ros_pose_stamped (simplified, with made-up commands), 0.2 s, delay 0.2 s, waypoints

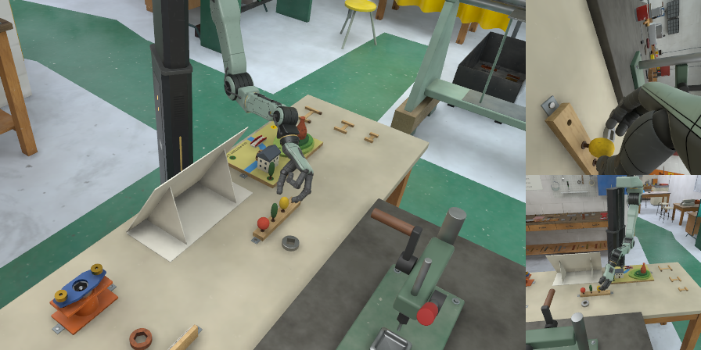R 119 -690 83, -54 -36 -76, 56 -83 0, 44, tips 19 25 149, 31 88 150, 8 88 150, -13 49 79. Base. Camera -468 -1776 1121, 32 72 -62, 93 -35 8
pose: {position: {x: 0.1192, y: -0.6902, z: 0.0832}, orientation: {x: 0.899, y: 0.272, z: -0.328, w: 0.100}}
gripper: {position: 0.0436}
thumb: {thumb_x: 0.0192, thumb_y: 0.0249, thumb_z: 0.1486}
index: {index_x: 0.0307, index_y: 0.0875, index_z: 0.1499}
middle: {middle_x: 0.0080, middle_y: 0.0876, middle_z: 0.1498}
ring: {ring_x: -0.0133, ring_y: 0.0485, ring_z: 0.0795}
base: {forward: 0.0000, left: 0.0000, turn_left: 0.000}

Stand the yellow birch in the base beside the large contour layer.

pose: {position: {x: 0.1055, y: -0.6989, z: 0.0615}, orientation: {x: 0.898, y: 0.274, z: -0.330, w: 0.097}}
gripper: {position: 0.0437}
thumb: {thumb_x: 0.0193, thumb_y: 0.0248, thumb_z: 0.1486}
index: {index_x: 0.0307, index_y: 0.0878, index_z: 0.1499}
middle: {middle_x: 0.0080, middle_y: 0.0880, middle_z: 0.1497}
ring: {ring_x: -0.0133, ring_y: 0.0485, ring_z: 0.0796}
base: {forward: -0.0004, left: 0.0000, turn_left: 0.000}
